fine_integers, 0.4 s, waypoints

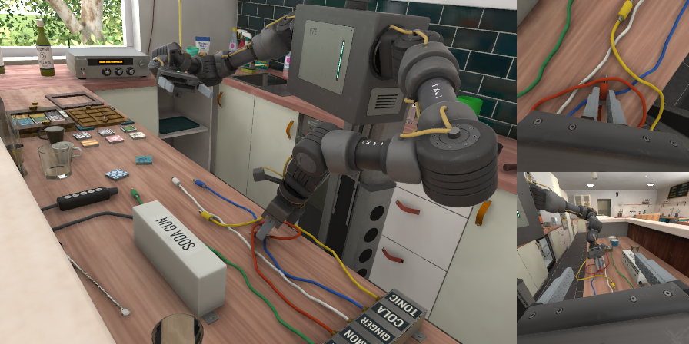R 472 -126 276, -12 99 -7, 97 13 20, 110. L 401 235 27, 25 -32 -91, -79 -62 0, 14. Camera 775 854 526, -44 -79 -43, -89 45 9
47179,-12568,27603,-10505,-14610,-12394,11000,40072,23538,2745,26154,-12709,5568,1437

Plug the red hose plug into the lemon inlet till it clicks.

47121,-12516,27612,-10506,-14618,-12392,11000,37188,26614,4635,27064,-13122,3472,19
